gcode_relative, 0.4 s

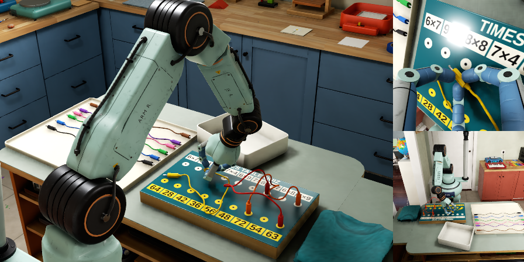R 469 61 861, 9 49 -87, -14 -85 -50, 12, tips 0 -14 133, 12 7 132, -12 7 132. Base. Camera -538 -620 1669, 71 51 -49, 57 -82 -2

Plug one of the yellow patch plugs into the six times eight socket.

G91 G1 X-0.3 Y0.5 Z-8.5 A0.0 B0.2 C-0.1 S0.0
